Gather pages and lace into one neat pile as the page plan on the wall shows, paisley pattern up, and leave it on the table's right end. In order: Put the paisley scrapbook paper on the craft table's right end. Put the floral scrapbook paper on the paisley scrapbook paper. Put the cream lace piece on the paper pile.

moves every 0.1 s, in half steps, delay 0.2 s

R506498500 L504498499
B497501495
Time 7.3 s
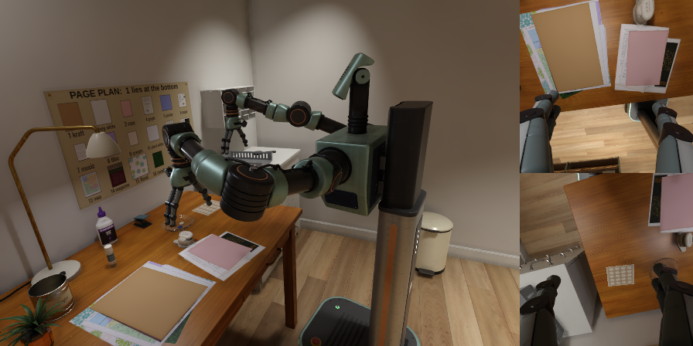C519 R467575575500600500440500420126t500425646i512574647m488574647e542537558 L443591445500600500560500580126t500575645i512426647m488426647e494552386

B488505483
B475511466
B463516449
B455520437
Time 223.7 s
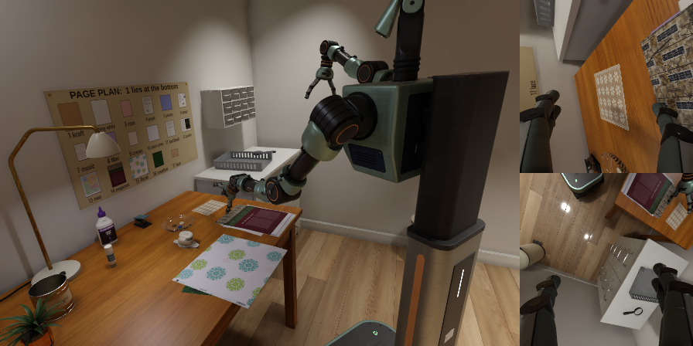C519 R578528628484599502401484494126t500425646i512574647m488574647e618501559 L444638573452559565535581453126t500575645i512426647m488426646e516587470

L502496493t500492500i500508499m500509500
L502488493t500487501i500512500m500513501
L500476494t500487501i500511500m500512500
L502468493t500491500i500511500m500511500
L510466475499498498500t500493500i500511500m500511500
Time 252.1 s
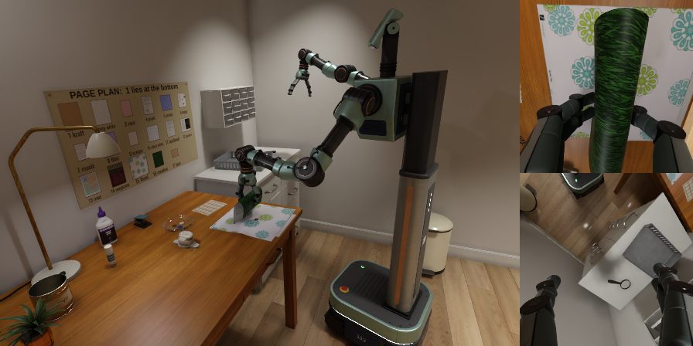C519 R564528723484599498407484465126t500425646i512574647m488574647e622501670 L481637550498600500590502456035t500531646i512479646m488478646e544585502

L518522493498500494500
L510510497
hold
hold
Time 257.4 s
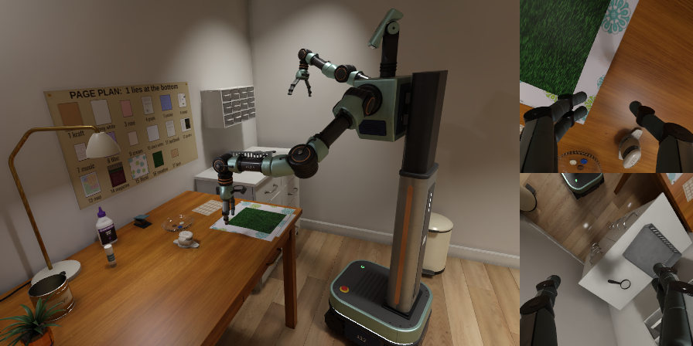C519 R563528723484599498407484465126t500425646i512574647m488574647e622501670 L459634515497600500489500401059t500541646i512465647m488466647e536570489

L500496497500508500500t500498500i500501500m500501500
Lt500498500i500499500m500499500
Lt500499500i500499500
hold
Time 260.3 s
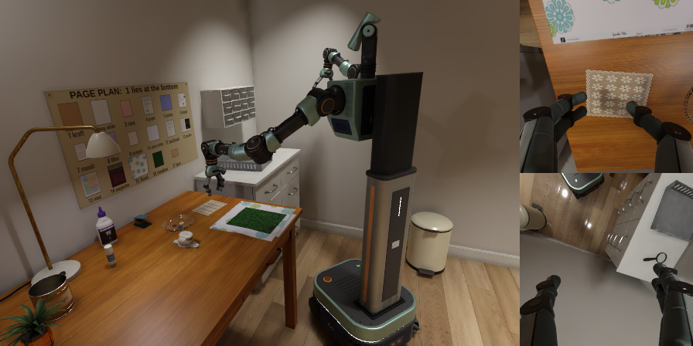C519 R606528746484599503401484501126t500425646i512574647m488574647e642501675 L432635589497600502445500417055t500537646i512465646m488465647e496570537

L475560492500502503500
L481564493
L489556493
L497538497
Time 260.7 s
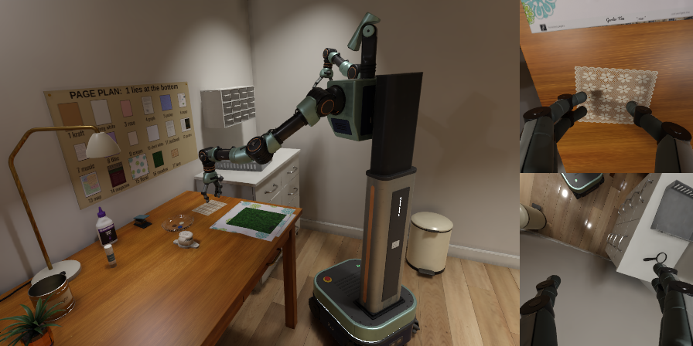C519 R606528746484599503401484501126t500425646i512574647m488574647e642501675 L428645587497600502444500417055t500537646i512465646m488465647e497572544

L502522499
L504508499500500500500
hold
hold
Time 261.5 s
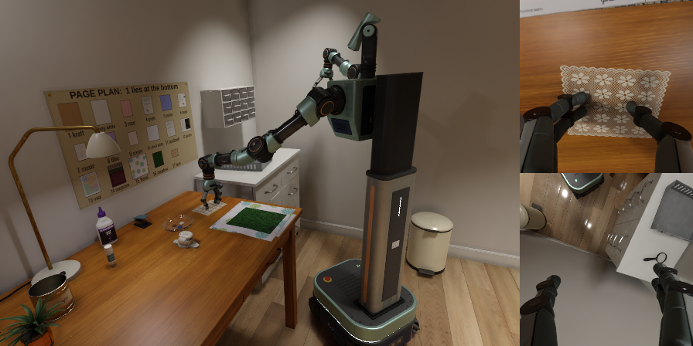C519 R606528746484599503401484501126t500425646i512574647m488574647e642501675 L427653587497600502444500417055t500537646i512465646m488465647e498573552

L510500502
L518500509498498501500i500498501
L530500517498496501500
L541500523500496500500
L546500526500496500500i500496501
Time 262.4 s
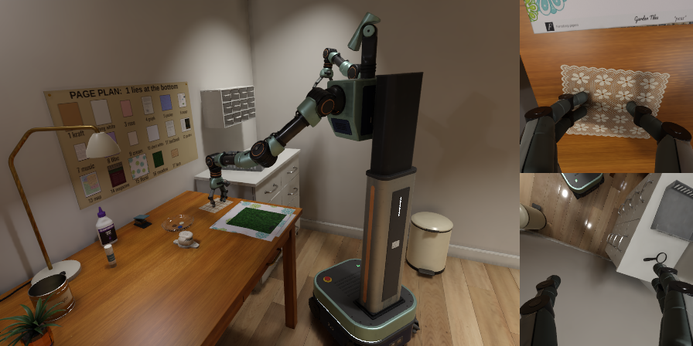C519 R606528746484599503401484501126t500425646i512574647m488574647e642501675 L436653593497600501447499415055t500537646i512466647m488465647e501578546

L546500526500494500500
L541500523
L535500520500496500500i500497501
L526500515
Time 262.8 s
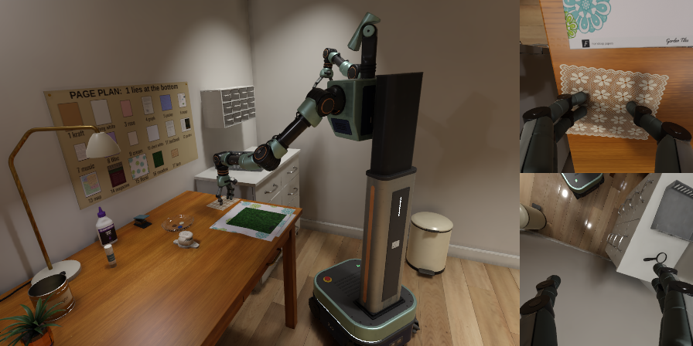C519 R606528746484599503401484501126t500425646i512574647m488574647e642501675 L445653599497600501451500413055t500537646i512464646m488465647e505581544

L519500510
Li500498501
hold
hold
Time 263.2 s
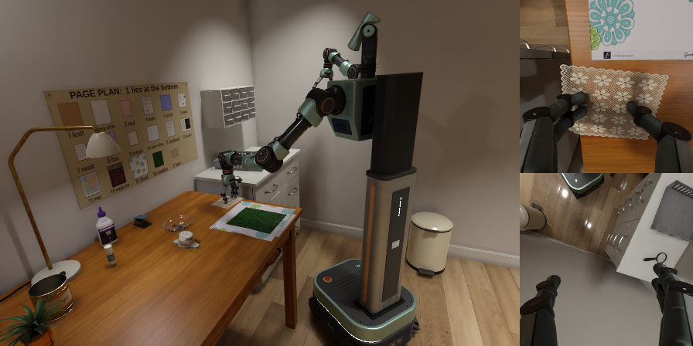C519 R606528746484599503401484501126t500425646i512574647m488574647e642501675 L450653602497600502452500412056t500537646i512463647m488465647e507583544

L503500497i500499500
hold
L504494499498498501500
L503484500495498504500
L501480504490498506500i500500501
L502484509485498507500i500501500
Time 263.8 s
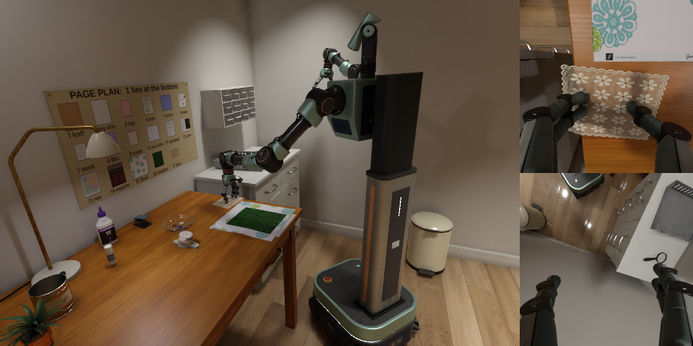C519 R606528746484599503401484501126t500425646i512574647m488574647e642501675 L450653603497600501453500412056t500537646i512463647m488465647e507583544

L505488512484498509500
L503490513482498510500
L502490512482498513500
L502490512482496513500
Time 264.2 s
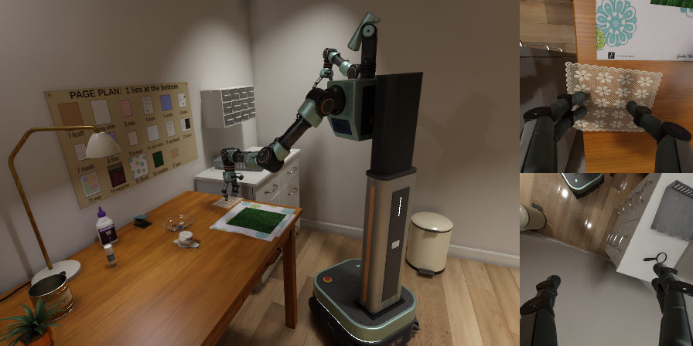C519 R606528746484599503401484501126t500425646i512574647m488574647e642501675 L450650604492599492454489412056t500537646i512464647m488465647e508585549

L503490510481496511500
L503492510482498510500
L507496520482498510500
L512504529484498509500
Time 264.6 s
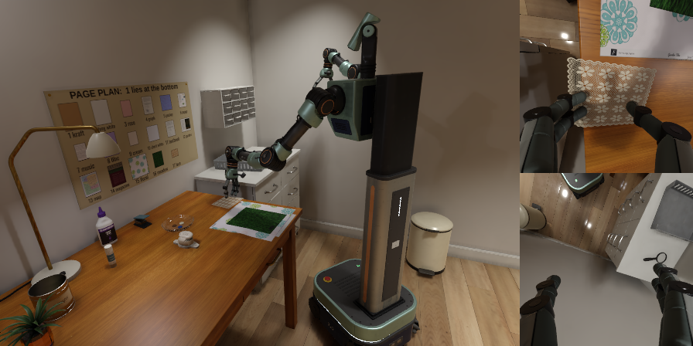C519 R606528746484599503401484501126t500425646i512574647m488574647e642501675 L450648606484597479458474413055t500537646i512464647m488465647e511587558

L517516533488498508500
L516532528490498506500
L509538511491500505500
L497532490494500505500
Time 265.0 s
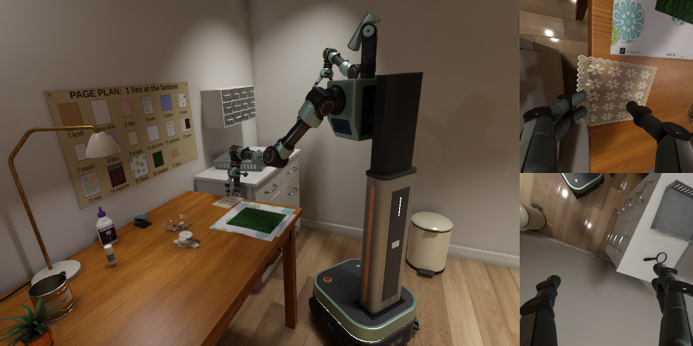C519 R606528746484599503401484501126t500425646i512574647m488574647e642501675 L452649611479593468461463416055t500537646i512464647m488465647e515588569

L492522478495500504500
L492510478
L495500485
hold
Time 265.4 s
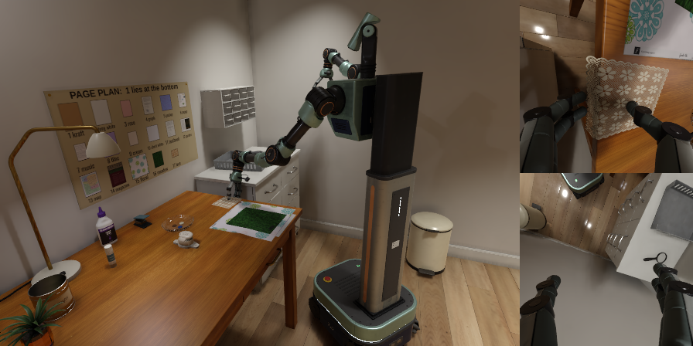C519 R606528746484599503401484501126t500425646i512574647m488574647e642501675 L452656611477590463462457418055t500537646i512464647m488465647e517588574

hold
L503496497t500499500i500501500m500501500
L502492499t500491500i500509500m500509500
L503486500t500488500i500512500m500512500
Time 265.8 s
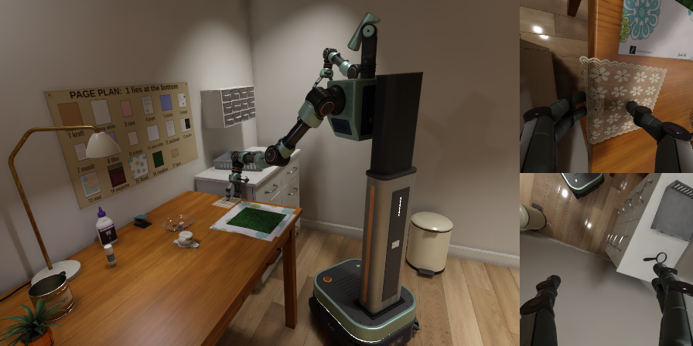C519 R606528746484599503401484501126t500425646i512574647m488574647e642501675 L451657610476590463462457418055t500537646i512464647m488465647e517588573

L503484503502500499500t500488500i500512500m500512500
L504484502503500497500t500498499i500502499m500502499
L503482500t500497499i500505499m500505499
L503482500503500500500t500497499i500505499m500505499
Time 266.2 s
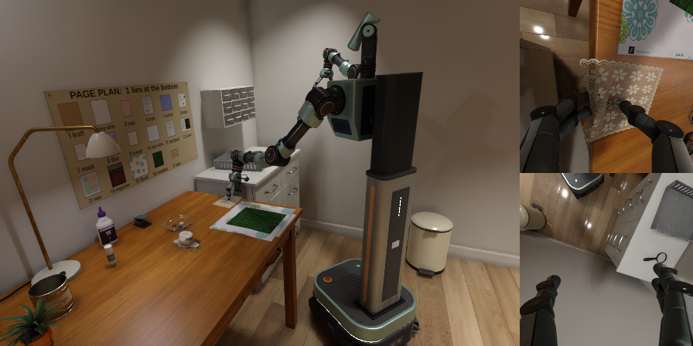C519 R606528746484599503401484501126t500425646i512574647m488574647e642501675 L451655611477590464462457418037t500526646i512472647m488472647e517588572

L503484500503500500500
L502484499502500499500
L500488497503500497500t500498500
L500492497m500501500
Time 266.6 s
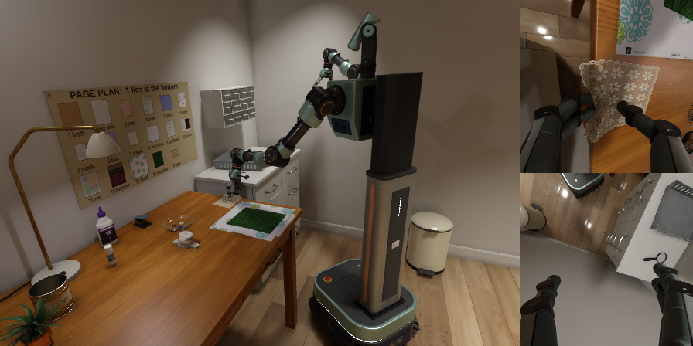C519 R606528746484599503401484501126t500425646i512574647m488574647e642501675 L452652611477591466462459417030t500523645i512476646m488476646e516588571

L500498494503500500500i500501500m500501500
L500498494503500500500t500500501i500502501m500502501
L500498494t500499500i500501500m500501500
L500498497t500500501i500501500m500502500
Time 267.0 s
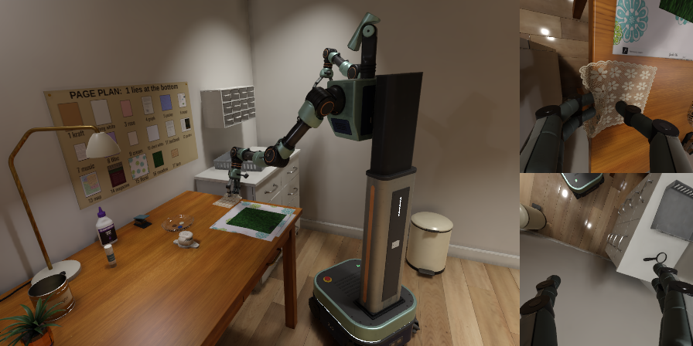C519 R606528746484599503401484501126t500425646i512574647m488574647e642501675 L451651611478592467461461417026t500521645i512478646m488478646e516588569

Lm500501500
hold
Lt500497500i500503500m500503500
L503498500502500499500t500494500i500505500m500505500
L503500500m500505500
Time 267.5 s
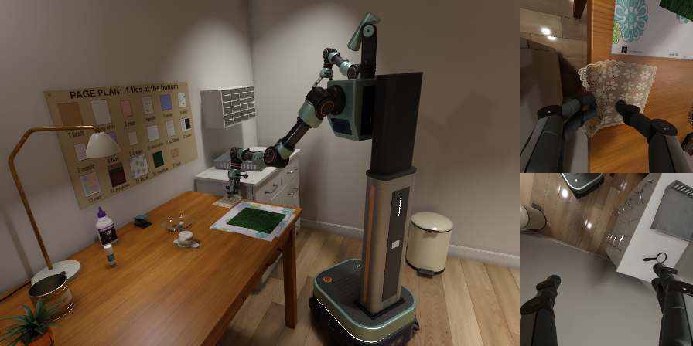C519 R606528746484599503401484501126t500425646i512574647m488574647e642501675 L451651610478592468461462416025t500521646i512480646m488480647e515588569

Lt500495500i500505500m500505500
L503500500t500494500i500505500m500505500
L504500502t500494500i500505500m500505500
L504500502t500494500i500505500m500505500
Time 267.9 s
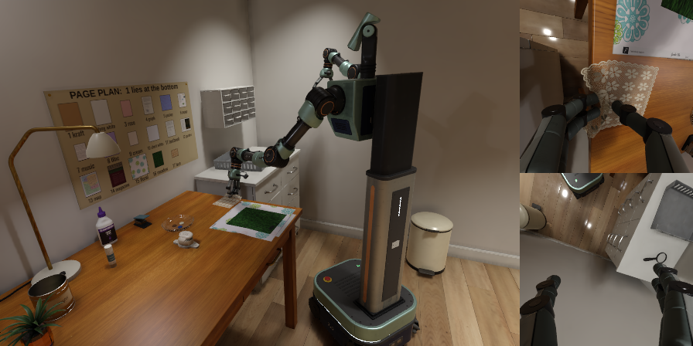C519 R606528746484599503401484501126t500425646i512574647m488574647e642501675 L451651610479593468461462416014t500515646i512484646m488485647e515588569

Lt500494500i500505500m500505500
L501498502t500494500i500505500m500505500
Lt500494500i500505500m500505500
L503500500t500495500i500505500m500505500
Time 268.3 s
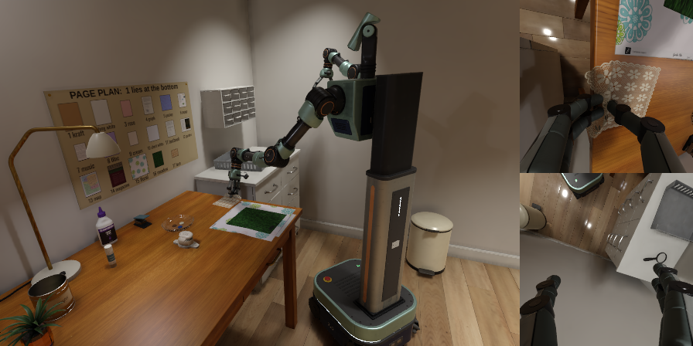C519 R606528746484599503401484501126t500425646i512574647m488574647e642501675 L451652611479592468461462416001t500508646i512490647m488491647e516588569

Li500506499m500506499
L502496496t500497499i500507499m500508499
L498486491502500499500t500494497i500504498m500505498
L494472487503500495500i500504498
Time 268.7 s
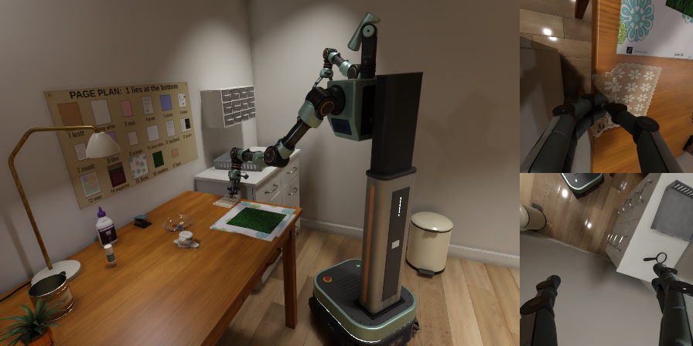C519 R606528746484599503401484501126t500425646i512574647m488574647e642501675 L451652611479592468461462416000t500506647i512493648m488493648e516588570

L492450478506502492500
L490432469507502489500
L489418465508504488500
L491412465509506489500
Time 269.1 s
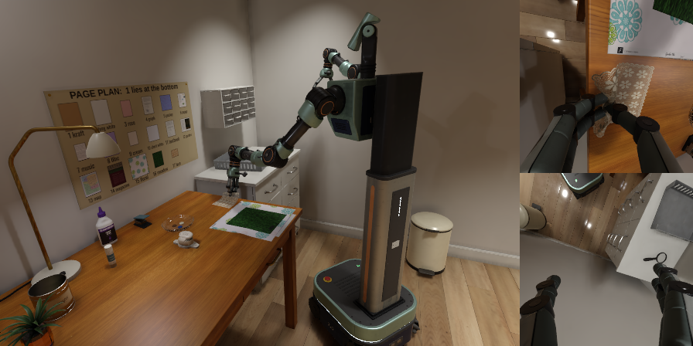C519 R606528746484599503401484501126t500425646i512574647m488574647e642501675 L450647609482594471459466415000t500506647i512494648m488493648e513587566

L500412466511510491500
L504414468512512492500
L512424471510518494500
L522442479506526495500
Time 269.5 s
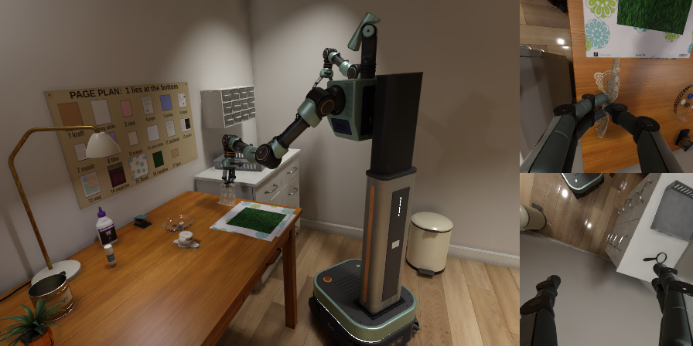C519 R606528746484599503401484501126t500425646i512574647m488574647e642501675 L449630603487597477453474416000t500506647i512494648m488493648e505582553

L530456485505530496500
L531466490503530497500
L528474489503526497500
L522478492500522497500
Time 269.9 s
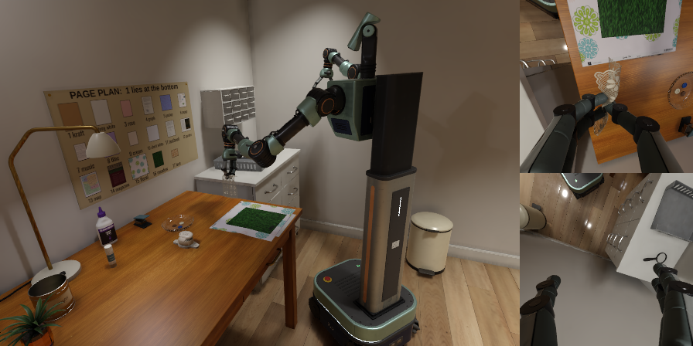C519 R606528746484599503401484501126t500425646i512574647m488574647e642501675 L452618598488598485439480423000t500506647i512494648m488493648e499574539

L518484493500516497500
L512488495502510499500
L507492496
hold
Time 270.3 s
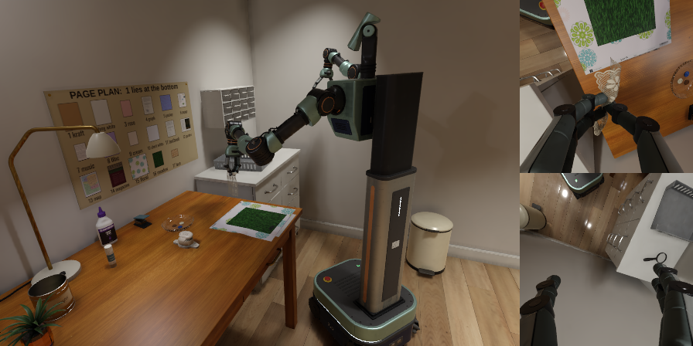C519 R606528746484599503401484501126t500425646i512574647m488574647e642501675 L457614597487598488427482434000t500506647i512494648m488493648e497570533

hold
hold
B499499503
B495496515
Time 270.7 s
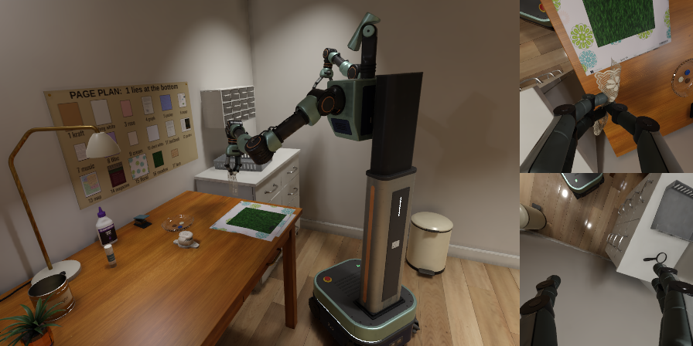C519 R606528746484599503401484501126t500425646i512574647m488574647e642501675 L457613597487598489426483435000t500506647i512494648m488493648e497568531

B489491532
B483485548
B479481561
B477478569
